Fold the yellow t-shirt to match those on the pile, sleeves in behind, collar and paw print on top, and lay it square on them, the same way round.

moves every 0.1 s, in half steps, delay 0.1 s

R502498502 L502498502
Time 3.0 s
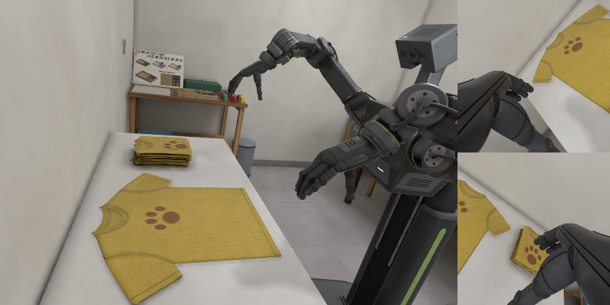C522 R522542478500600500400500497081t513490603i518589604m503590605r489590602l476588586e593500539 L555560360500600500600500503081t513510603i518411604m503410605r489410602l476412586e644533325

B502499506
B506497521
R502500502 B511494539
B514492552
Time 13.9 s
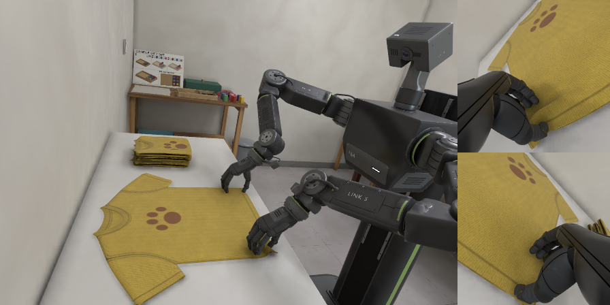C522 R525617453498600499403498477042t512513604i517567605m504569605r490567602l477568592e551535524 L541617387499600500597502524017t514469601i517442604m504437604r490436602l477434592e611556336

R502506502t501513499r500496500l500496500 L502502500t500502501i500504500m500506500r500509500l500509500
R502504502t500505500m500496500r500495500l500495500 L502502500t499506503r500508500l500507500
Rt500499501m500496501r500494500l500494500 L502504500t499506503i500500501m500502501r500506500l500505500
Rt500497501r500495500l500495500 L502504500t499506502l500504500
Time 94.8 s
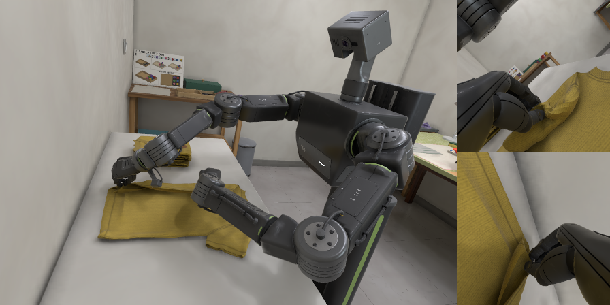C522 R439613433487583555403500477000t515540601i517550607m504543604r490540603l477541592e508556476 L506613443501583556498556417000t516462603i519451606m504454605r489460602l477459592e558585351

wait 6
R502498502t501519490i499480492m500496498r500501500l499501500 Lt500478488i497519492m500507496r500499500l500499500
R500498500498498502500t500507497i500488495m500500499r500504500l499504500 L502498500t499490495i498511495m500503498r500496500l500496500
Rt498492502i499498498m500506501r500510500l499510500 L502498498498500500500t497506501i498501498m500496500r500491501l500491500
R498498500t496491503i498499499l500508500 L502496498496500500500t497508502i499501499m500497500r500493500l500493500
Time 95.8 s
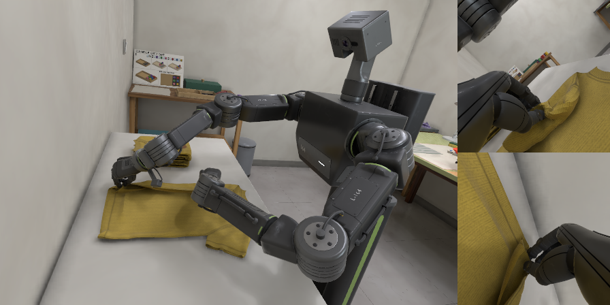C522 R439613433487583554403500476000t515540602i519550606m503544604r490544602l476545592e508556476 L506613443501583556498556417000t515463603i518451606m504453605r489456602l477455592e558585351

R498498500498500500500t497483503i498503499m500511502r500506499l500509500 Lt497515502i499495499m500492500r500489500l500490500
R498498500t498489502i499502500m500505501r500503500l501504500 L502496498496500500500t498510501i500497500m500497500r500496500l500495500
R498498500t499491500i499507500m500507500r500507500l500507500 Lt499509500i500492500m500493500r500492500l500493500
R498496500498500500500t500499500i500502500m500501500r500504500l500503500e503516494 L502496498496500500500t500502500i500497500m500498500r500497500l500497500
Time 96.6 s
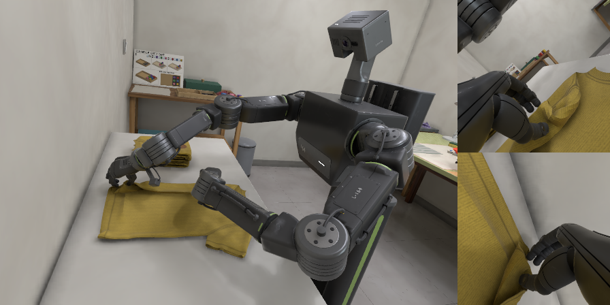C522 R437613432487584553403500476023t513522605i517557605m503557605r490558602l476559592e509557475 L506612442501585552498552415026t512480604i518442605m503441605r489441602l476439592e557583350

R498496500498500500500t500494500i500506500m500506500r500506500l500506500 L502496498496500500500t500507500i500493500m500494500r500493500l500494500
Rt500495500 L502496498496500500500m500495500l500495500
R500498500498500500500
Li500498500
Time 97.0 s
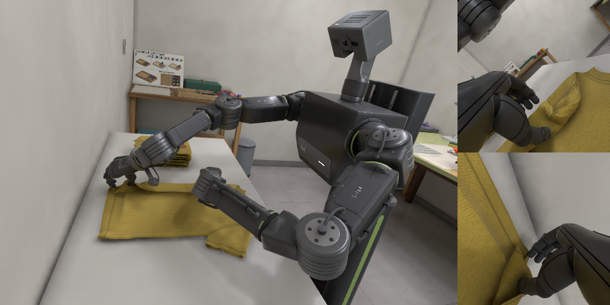C522 R437613432487584552403500476034t512516605i517563605m503563605r490564602l476565592e509557475 L506612441501586551498551414038t512486604i518435605m503435605r489435602l476433592e557582350

R502498502
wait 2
R504488496492500499500 L503490494492496501500
R505480490482500496500 L505480488482494500500
R507470489475500493500 L508472485474490501500
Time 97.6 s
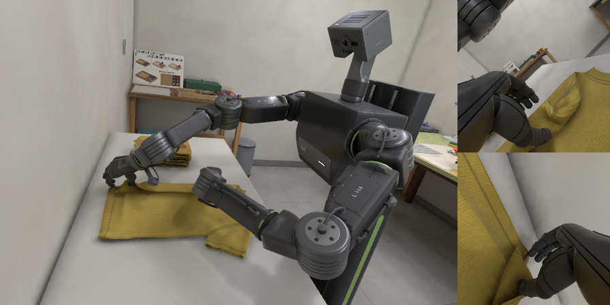C522 R437612432488586550403500476036t512515605i517563605m503563605r490564602l476565592e509557476 L506611441501587549499549413040t512487604i518434605m503434605r489434602l476432592e557580349

R507466491469500493500 L508466485468488501500
R504462496467500492500 L507466489466486498500
R504462502465500492500 L505464490464486498500e477420490
R503462506463500490500 L505466494464486498500
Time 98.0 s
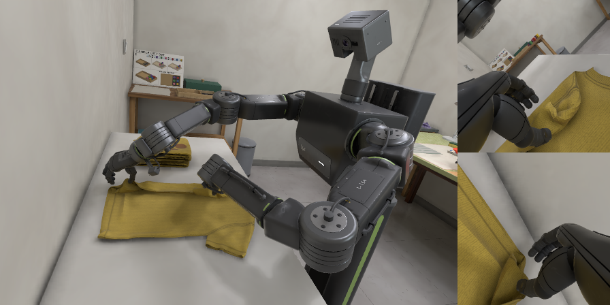C522 R437608429491593536403500476036t512515605i517563605m503563605r490564602l476565592e506553483 L507607438498594534504534406040t512487604i518434605m503434605r489434602l476432592e555570346

R503462508461500490500 L503466494464484498500
R503462510461500490500 L502468498464484496500
R503466510463500492500 L504470498464484494500
R503468512465500492500 L502474500466484494500
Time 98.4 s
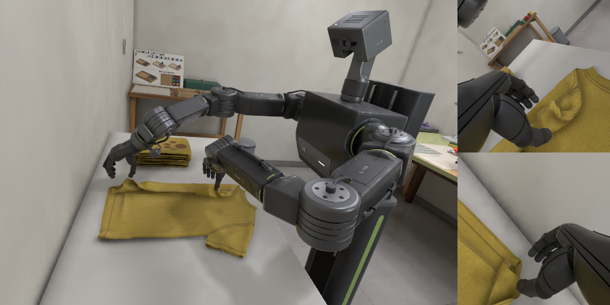C522 R438602430496598517403500476036t512515605i517563605m503563605r490564602l476565592e504551492 L507602436498599516512516402040t512487604i518434605m503434605r489434602l476432592e551558346

R503472512467500492500 L502478502470486495500
L502484502480490498500
R501488506486500497500
hold
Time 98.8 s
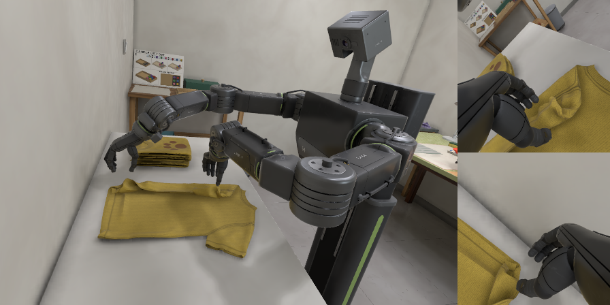C522 R438599431499600501403500477036t512515605i517563605m503563605r490564602l476565592e504551499 L507599436500600501519501402040t512487604i518434605m503434605r489434602l476432592e548552349

hold
hold
hold
R503502506 L502500504496500500500t501503500i500497500m500497500r500497500l501498500
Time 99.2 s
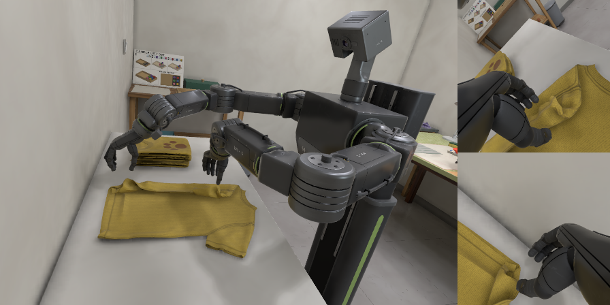C522 R438598431500600500403500477036t512515605i517563605m503563605r490564602l476565592e504551500 L507599436500600500520500402040t512487604i518434605m503434605r489434602l476432592e548551349

R503504514 L499500508492500499500
R502508520 L499500512488500497500t500505500i500495500m500495500r500495500l501497500
R499508524 L499502514484500496500t500502500i500498500m500498500r500498500l500498500
R499510526 L499502514484500496500t500506500i500495500m500494500r500494500l500494499
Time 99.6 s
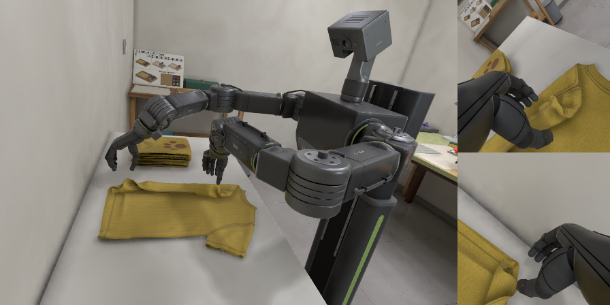C522 R438600433500600500403500477036t512515605i517563605m503563605r490564602l476565592e504552502 L507599437501600495520495402048t513491604i518430605m503430605r489430602l477429592e545550352

R499508528 L498502516482500496500t500502500i500498500m500498500r500498500l500497500
R501510530 L498502516482500496500t500507500i500493500m500493500r500493500l500494499
R501510530 L498502516482500498500t500502500i500498500m500499500r500498500l500501501
R501510530 L498502516482500498500t500507500i500494500m500494500r500494500l500495498e476478538
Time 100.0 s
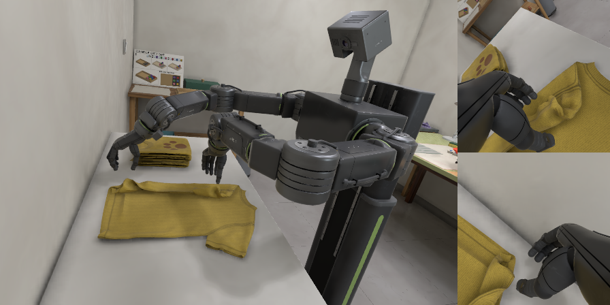C522 R437601437500600500403500477036t512515605i517563605m503563605r490564602l476565592e504553506 L506600439503599486520486403059t513496604i518425605m503425605r489424602l477423591e542548357

R501510530 L496502516482500498500t500502500i500498500m500498500r500498500l500498499
R501510528 L498502516482500496500t500507500i500493500m500493500r500493500l500493497
R499510528t500501500m500499500r500499500 L498502516482500496500t500502500i500498500m500498500r500498500l499497499
R499510528 L499502514482500496500t500507500i500494500m500493500r500493500l499493497
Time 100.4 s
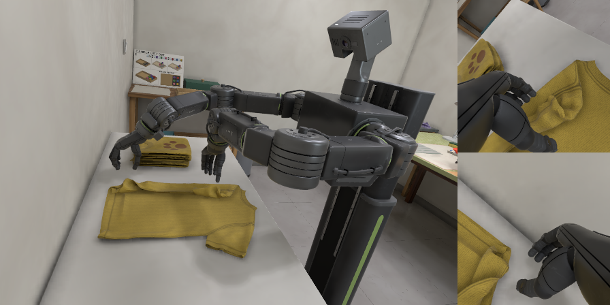C522 R437603442500600500403500477035t512515605i517563605m503563605r490564602l476565592e504554509 L506600441505597477519476405069t512501604i518419605m503420605r489419602l477420590e538544362

R499510528 L499502514484500498500t500503500i500498500m500497500r500498500l499497498
R501508526 L499500514484500498500t500507499i500493499m500492500r500493500l500494497
R502506522 L499500512486500499500t500506499i500494499m500494500r500494500l500495497
R500504516
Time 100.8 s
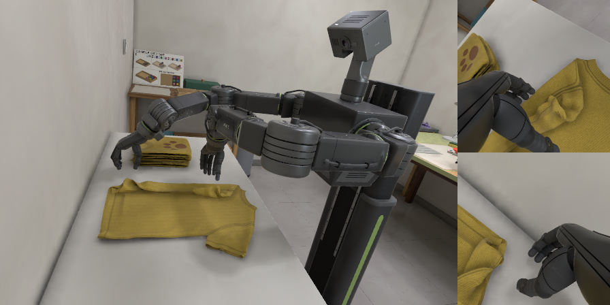C522 R436605446500600500403500477034t512516605i517563605m503562605r490563602l476565592e504554513 L505600443506595468519468407081t512508604i518412605m503412605r489412603l476413587e536542368

R501502508
hold
hold
hold
hold
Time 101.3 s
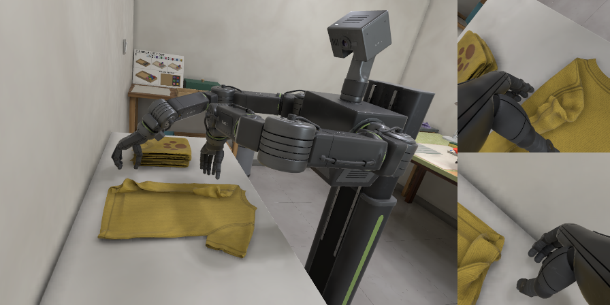C522 R436605447500600500403500477034t512516605i517563605m503562605r490563602l476565592e505554514 L505600443507594467519466408081t512510603i518412604m503411605r489410602l477415587e535542369

hold
R502498498 L502500498
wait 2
R504506498t500503500i500498500m500499500r500498500l501498500 L502510498
R508516499500500502500t501509498i500495499m500497499r500496500l501496500 L504520500
R508524497t500501500i500498500m500499500r500497500 L504528500
R510526497t501509498i500495499m500497499r500497500l500496500 L504530502
R511526495500500502500t500499500i500499500m500499500l500499500 L504530502500498500500
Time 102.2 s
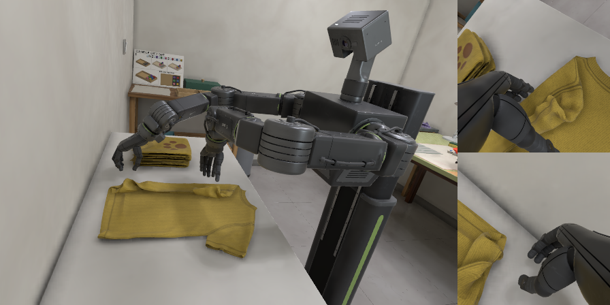C522 R437608447499600500403499477027t513521604i517560605m503561605r490560602l477562592e505556514 L505603443507594466519466408081t512510603i518412604m503411605r489410602l477415587e535544369

R511524495t500502500i500498500r500498500l500498500 L504528502
R509520493500500502500t501510498i500494499m500497500 L504524500
R509516491t500498501i500500501m500499501r500499500 L504520500
R509512489t500509498i500495499m500497499 L504514496
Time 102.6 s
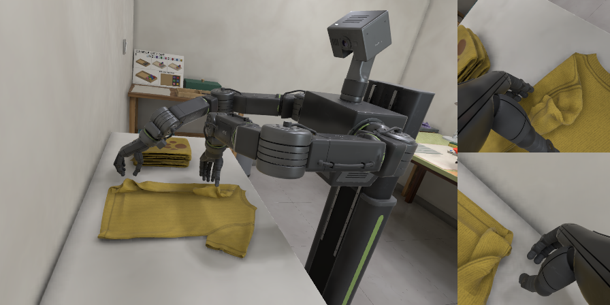C522 R438611446498600500403498477017t513527603i517555605m503558605r490558602l477559592e505558513 L505608443507594466519466408081t512510603i518412604m503411605r489410602l477415587e535546370

R509508487t499494501i500502500m500499500 L507508495
R510504481t499496501i500501500 L507504487
R510502477 L508502479e508498483
R509502471t500497501 L509502471e510494479
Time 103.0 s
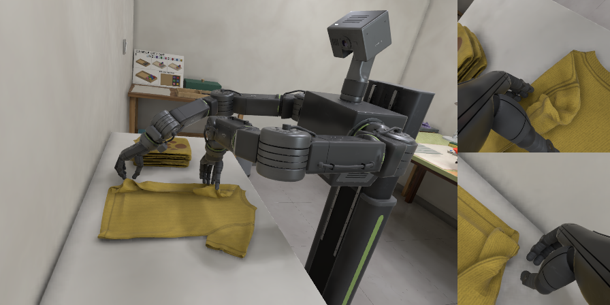C522 R439613444498600500403498477020t512524604i517556605m504557605r490557602l477559592e505558512 L506609442507594466520466408081t512510603i518412604m503411605r489410602l477415587e535547368

R509502469 L510502465
R509500469 L512502463
R507498471 L512500463
R507498475 L512500465
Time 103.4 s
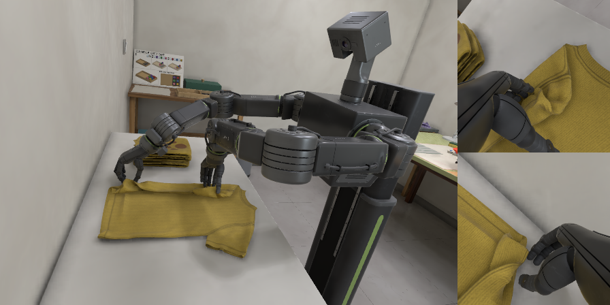C522 R440613439498600500403498477022t512522605i517557605m504557605r490557602l477559592e504559508 L507610437507594467520466408081t512510603i518412604m503411605r489410602l477415587e537546364

R507500475 L512500467
R507500477 L512500467
R507500477 L511500469
R505498476 L512500467
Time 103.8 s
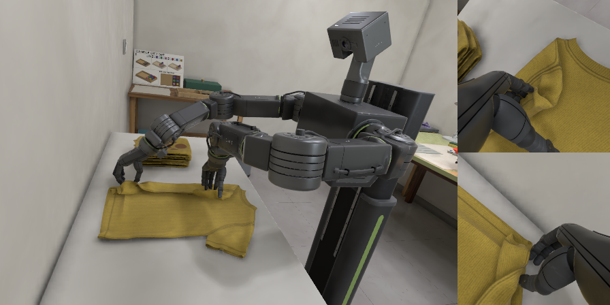C522 R441613435498600500403498477022t512522605i517557605m504557605r490557602l477559592e504559505 L509610432507594467520466408081t512510603i518412604m503411605r489410602l477415587e540546359

R504498478 L512500467
R504498478 L512500467
R504500478 L514500467
R504500478 L514500467
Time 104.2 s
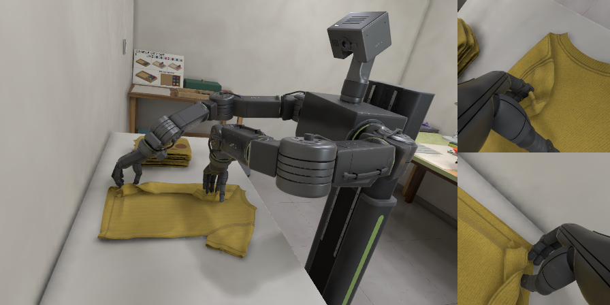C522 R441613432498600500403498477022t512522605i517557605m504557605r490557602l477559592e504559502 L510610427507594467520466408081t512510603i518412604m503411605r489410602l477415587e543546355

R504500478 L514500467
R504500478 L514500467
R504500480 L514500467
R504500480 L513502469
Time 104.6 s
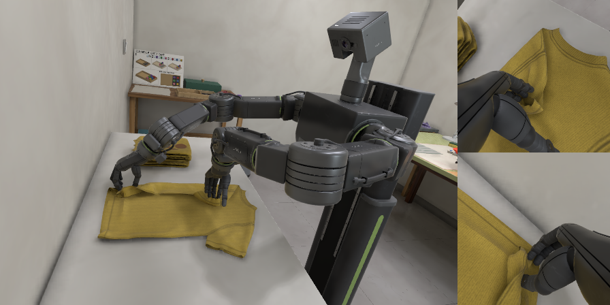C522 R441614428498600500403498477022t512522605i517557605m504557605r490557602l477559592e504559498 L512610422507594467520466408081t512510603i518412604m503411605r489410602l477415587e546547350

R504500480 L513502469
R504500480 L511502469
R504500480 L514500467e523496476
R506500479 L514500465e522494478
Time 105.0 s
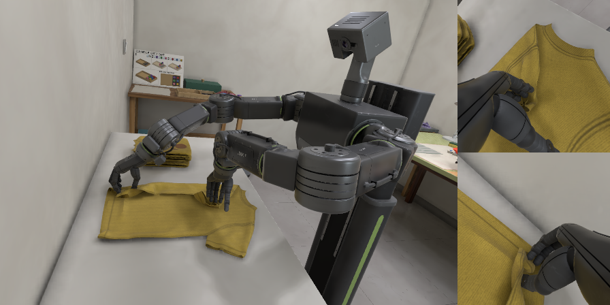C522 R442614425498600500403498477022t512522605i517557605m504557605r490557602l477559592e505560495 L513611417507594467520466408081t512510603i518412604m503411605r489410602l477415587e550547347

R507500477 L514500465
R505500476 L514500465
R505498476 L514498467
R504498478 L511498469
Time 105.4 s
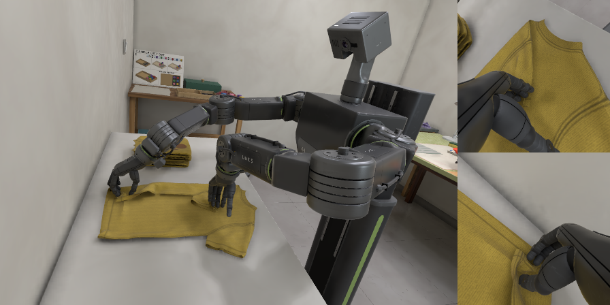C522 R442614421498600500403498477022t512522605i517557605m504557605r490557602l477559592e505560491 L515611412507594467519466408081t512510603i518412604m503411605r489410602l477415587e554546343

R504498482 L511500475
R503498488 L508498481
R503496494 L505496486
R504490496 L505492490
